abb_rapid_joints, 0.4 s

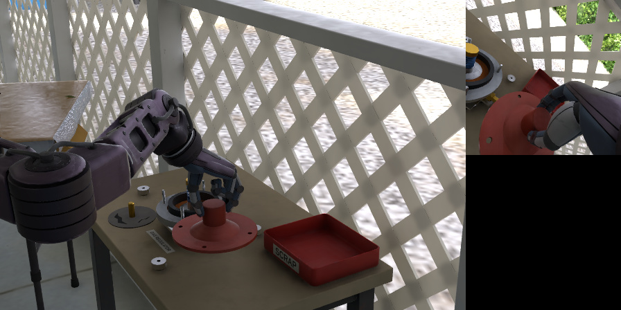R joints 117 92 -114 122 60 -70 55, 423 -395 126, 0 0 -100, 93 -36 0, 31, tips 13 16 104, 20 60 105, 6 60 105, -8 34 48, -18 35 43. Torso joints 625. Base. Camera -300 -1114 613, 68 64 -36, 67 -74 -3
MoveAbsJ [116.6,92.4,-113.9,121.7,60.4,-69.9,55.1], vmax, fine, tool0;
g_MoveTo 30.9;
Set_thumb [12.8,16.4,104.4];
Set_index [19.9,59.8,105.2];
Set_middle [5.7,60.1,105.0];
Set_ring [-7.9,34.1,48.3];
Set_little [-18.2,35.2,43.4];
Set_torso [625.5];
Set_base [0.0,0.0,0.0];

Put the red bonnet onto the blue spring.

MoveAbsJ [117.7,76.7,-108.4,120.4,65.6,-78.4,66.4], vmax, fine, tool0;
g_MoveTo 16.3;
Set_thumb [13.7,34.0,100.4];
Set_index [18.9,51.4,103.2];
Set_middle [5.4,50.5,102.0];
Set_ring [-8.9,35.1,47.3];
Set_little [-18.2,35.2,42.4];
Set_base [-0.1,0.1,0.0];
